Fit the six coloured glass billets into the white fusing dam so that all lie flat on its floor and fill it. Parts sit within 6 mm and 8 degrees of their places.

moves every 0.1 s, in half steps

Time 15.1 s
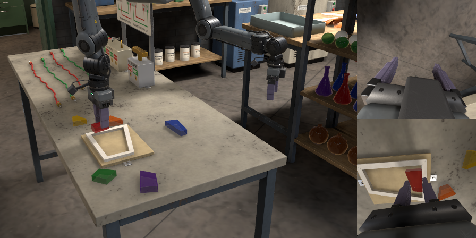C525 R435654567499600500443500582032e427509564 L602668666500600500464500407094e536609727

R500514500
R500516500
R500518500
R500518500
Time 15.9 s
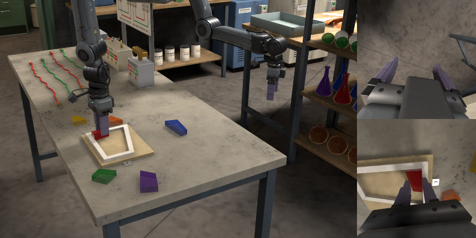C525 R435661568500600500444500583032e428516561 L602668666500600500464500407094e536609727

hold
hold
R498502501500500500510
R498502501500500500507
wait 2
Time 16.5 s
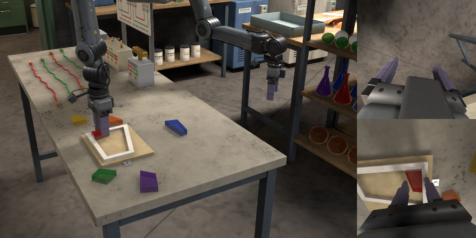C525 R435661568500600500444500583039e428516561 L602668666500600500464500407094e536609727

hold
R502500499
hold
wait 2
R500484500
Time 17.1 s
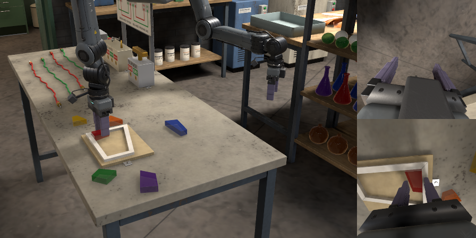C525 R435661568500600500444500583039e428516561 L602668666500600500464500407094e536609727

R499466498500500500524
R500460485501506502500e486462517
R504464472500512500500e486466517
R508468450500520500500e486472517
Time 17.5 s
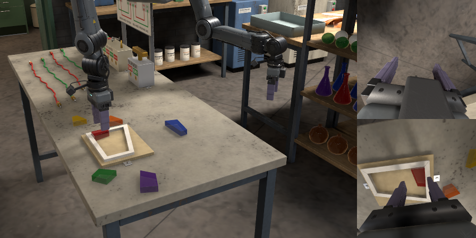C525 R435653563500600500450500586062e426509564 L602668666500600500464500407094e536608727

R510472428500528500500
R514480406500538500500
R514488392500544500500
R516494387500546500500
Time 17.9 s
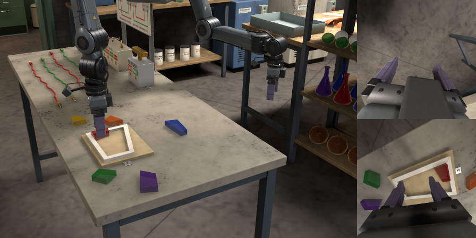C525 R438649542500600500477500597063e425508566 L602668666500600500464500407094e536609727

R516498387500548500500
R517504389500548500500
R518510390500546500500
R515516402500540500500
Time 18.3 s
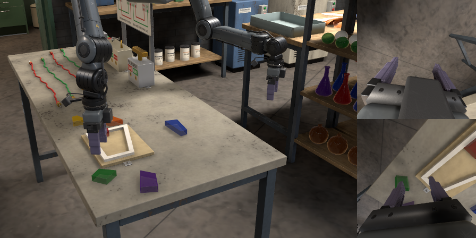C525 R442651518500600501513499599063e428517561 L602668666500600500464500407094e536609727

R512522419498532501500
R508530443498522501500
R506532463500516500500
R503526480
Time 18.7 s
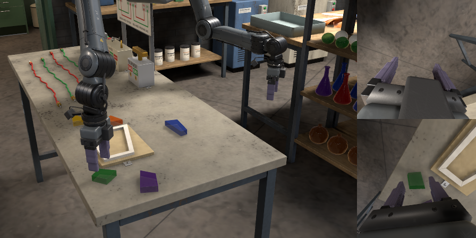C525 R443657506500600501529499596063e434529557 L602668666500600500464500407094e536609727

R500518494
R498510501
R498506501
hold
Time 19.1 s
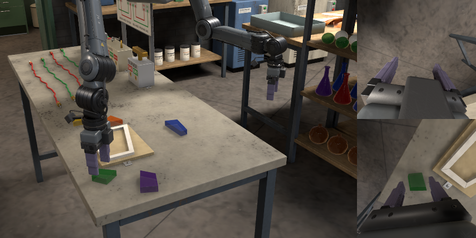C525 R443659506500600500528500596063e436532557 L602668666500600500464500407094e536609727

hold
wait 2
R502512499498500501500
R501526498
R502526499
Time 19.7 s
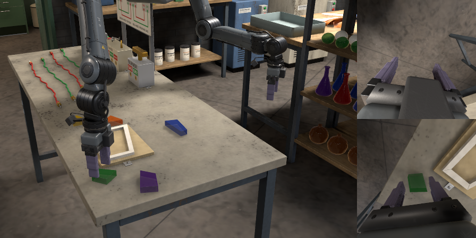C525 R443662506500600500528500596063e437534556 L602668666500600500464500407094e536609727

R500518500
R499508498
hold
hold
R500500500500500500460
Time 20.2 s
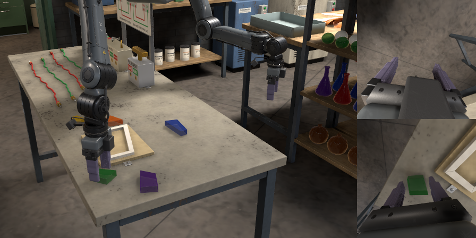C525 R443664506500600500528500596063e438536556 L602668666500600500464500407094e536609727

R500500500500500500460
R500500500500500500460
hold
R500500500500500500460
R500500500500500500460
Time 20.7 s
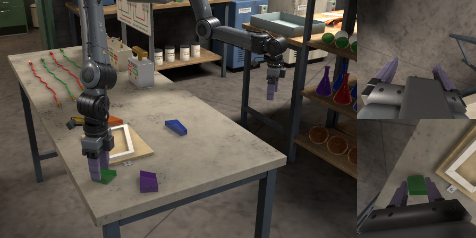C525 R443664506500600500528500596046e438536556 L602668666500600500464500407094e536609727

R500500500500500500490
R500500500500500500490
R500500500500500500490
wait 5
R500486500
R501468502
R500452513500496500500
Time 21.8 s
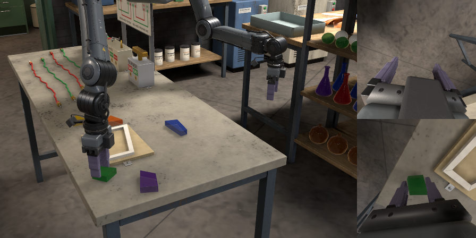C525 R444661506500600499528501596046e436533556 L602668666500600500464500407094e536609727

R498444530502490499500
R501446554502484499500
R501454575500478500500
R502468598500472500500e464438527
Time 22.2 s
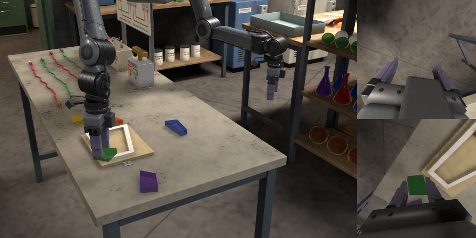C525 R444649517500600499517501599046e429518561 L602668666500600500464500407094e536609727

R500482613502468499500
R502492618502466499500
R502498618502464499500
R502502618502464499500
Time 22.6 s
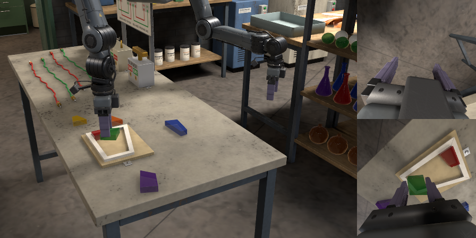C525 R444647542500600500491500600046e424508566 L602668666500600500464500407094e536608727

R501506616500466500500
R500512604500470500500
R502518585502476499500
R501524560502482499500
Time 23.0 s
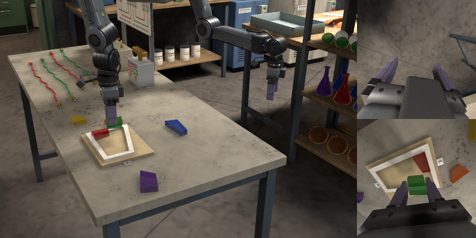C525 R444650565500600500469500595046e425507566 L602668666500600500464500407094e536608727

R501524539500488500500
R500520521500494500500
R499512504
R499506498
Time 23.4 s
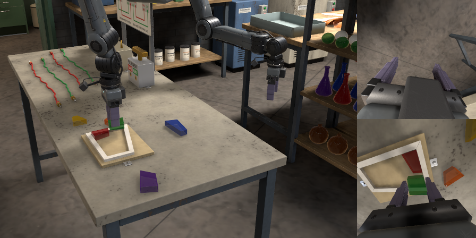C525 R444654571500600500463500593046e426511564 L602668666500600500464500407094e536608727

hold
hold
hold
hold
R500502500
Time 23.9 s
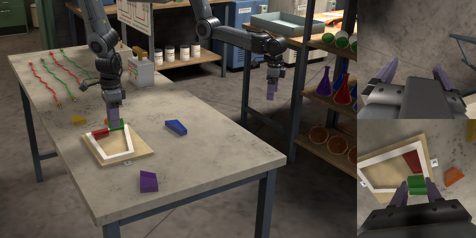C525 R444654570500600500463500593046e426511564 L602668666500600500464500407094e536608727

R502504499
R502510499
R499514498
R500518500
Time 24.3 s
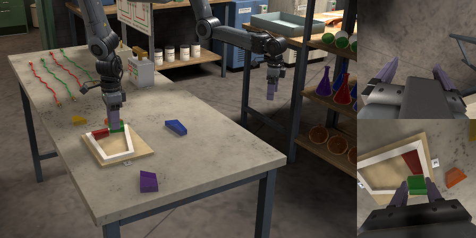C525 R445657570500600500463500593046e427513563 L602668666500600500464500407094e536608727

R500518500
R501516502
R501514504
R501510504
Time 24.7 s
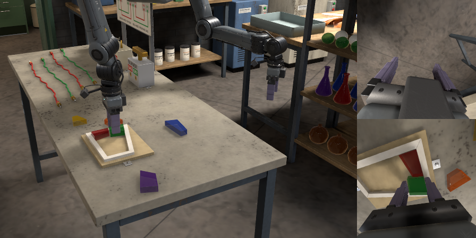C525 R444661571500600500463500593046e428517561 L602668666500600500464500407094e536608727

R502506501
hold
hold
R502502499500500500510
R502502499500500500507
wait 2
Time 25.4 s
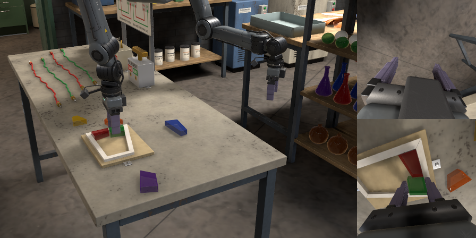C525 R445661571500600500463500593050e428518561 L602668666500600500464500407094e536608727

hold
hold
hold
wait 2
R500484500
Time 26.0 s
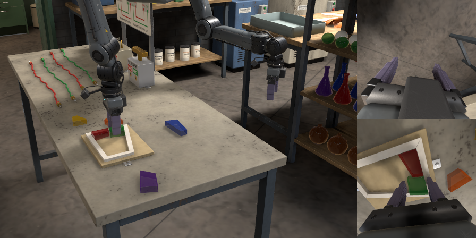C525 R445661571500600500463500593053e428518561 L602668666500600500464500407094e536608727

R499470502501500498513e482474516
R488466508e482466518
R474468518500498500500e488464516
R457470530501494502500e490464515
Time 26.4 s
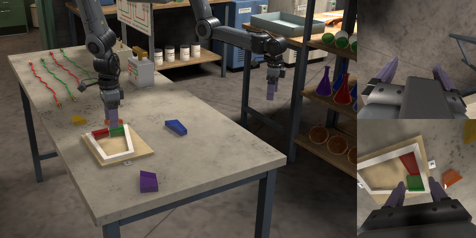C525 R442654573500600500462500593066e425511564 L602668666500600500464500407094e536609727

R439474541500492500500
R420484555500490500500
R408492563500488500500
R403498568500488500500
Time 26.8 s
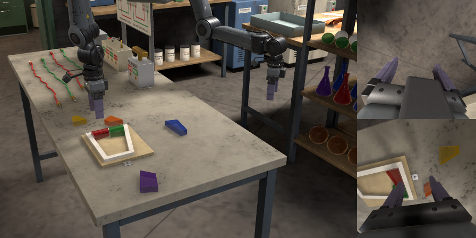C525 R426650584500600500456500590066e424507566 L602668666500600500464500407094e536608727

R405506566500488500500e523550472
R416514556500488500500e535578463
R433520547500490500500e528590469
R452526535499494498500e519588480
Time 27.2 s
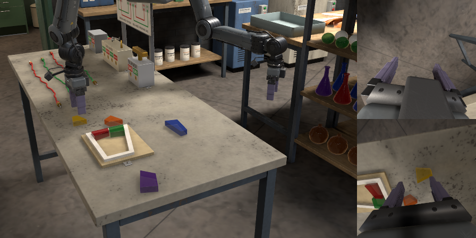C525 R407653596500600500448500585066e430521560 L602668666500600500464500407094e536608727

R467530522
R484526511
R497518503
R500510500
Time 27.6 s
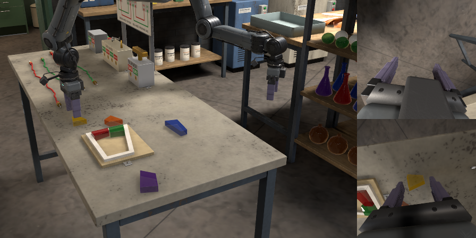C525 R403658600501600500447500585066e431533559 L602668666500600500464500407094e536608727

hold
hold
hold
R501516496501498502500
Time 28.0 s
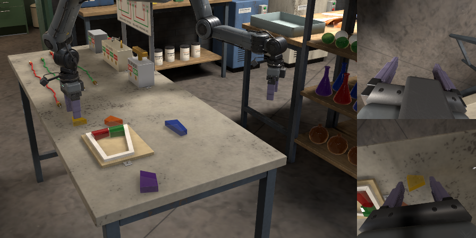C525 R403659600500600500447500585066e431533559 L602668666500600500464500407094e536608727

R500530494
R501528496
R499518498
R500508500
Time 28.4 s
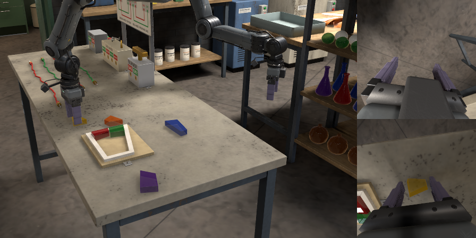C525 R403664599500600500447500585066e432537559 L602668666500600500464500407094e536608727

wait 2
R500500500500500500460
R500500500500500500460
R500500500500500500460
hold
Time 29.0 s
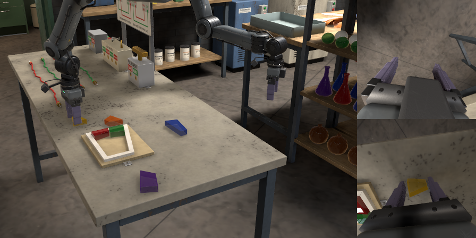C525 R403664599500600500447500585051e432537559 L602668666500600500464500407094e536608727

R500500500500500500460
R500500500500500500490
R500500500500500500490
R500500500500500500490
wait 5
R500486500
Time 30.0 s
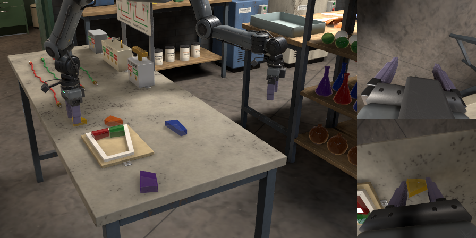C525 R403664599500600500447499585050e432537559 L602668666500600500464500407094e536608727

R501468498498498501500
R509452487498488501500
R519446473499476498500e510428497
R536448454499460498500
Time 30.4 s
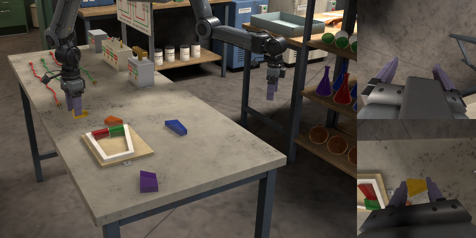C525 R406654595500600499436500577050e432526558 L602668666500600500464500407094e536608727

R550456437500442500500
R568470419500426500500
R575482407500414500500
R579492401500408500500
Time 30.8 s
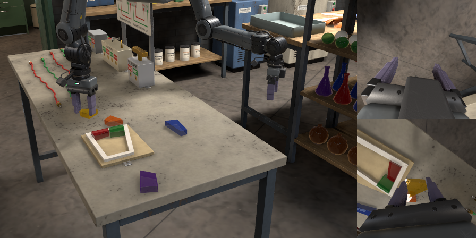C525 R421648576500600499404501528050e436508560 L602668666500600500464500407094e536608727

R577502402500410500500
R571510414500420500500
R559516430500434500500
R542520450500454500500
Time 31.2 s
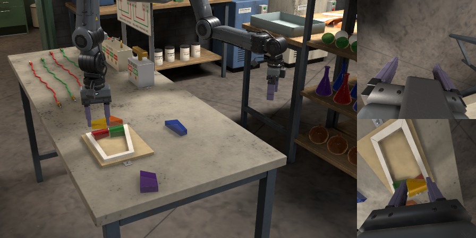C525 R435651559501600500404501472050e439505560 L602668666500600500464500407094e536608727

R526522467500470500500
R512518484500484500500
R505514494
hold
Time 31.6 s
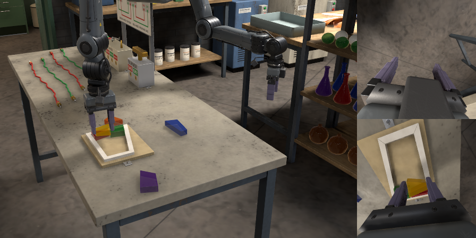C525 R438654556501600500407501462050e439509558 L602668666500600500464500407094e536608727

hold
hold
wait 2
R498504501
R498508499499498502500
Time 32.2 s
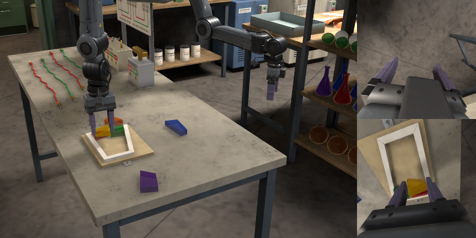C525 R437655556500600500407500462050e439509558 L602668666500600500464500407094e536608727

R498512501
R500514500
R500516500
R500518500
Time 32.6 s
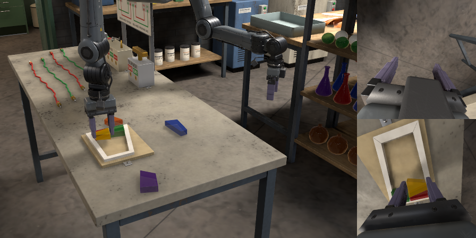C525 R437658556500600499408499461050e439512558 L602668666500600500464500407094e536608727

R499518502
R499514502
R499508502
R499506502
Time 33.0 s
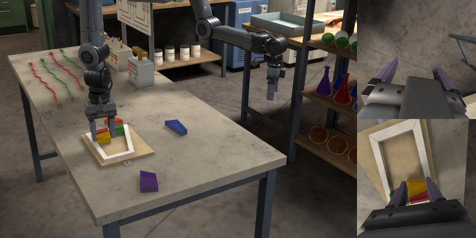C525 R437661556500600499408500462050e438515557 L602668666500600500464500407094e536608727

hold
R498500501
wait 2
R498500501500500500510
R498500501500500500507
hold
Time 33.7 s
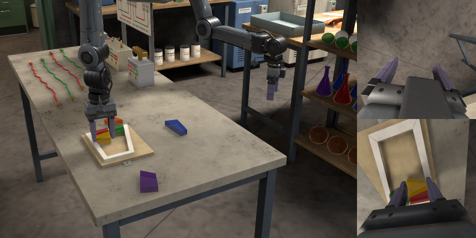C525 R437661556500600499408500462054e438516557 L602668666500600500464500407094e536608727

hold
hold
R502500499
hold
hold
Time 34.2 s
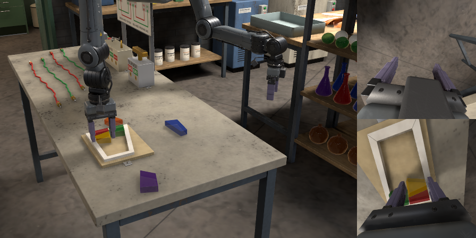C525 R437661556500600499408500462057e438516557 L602668666500600500464500407094e536608727

R500484500
R501468498502500499506
R509462487502502499500
R520462475500504500500
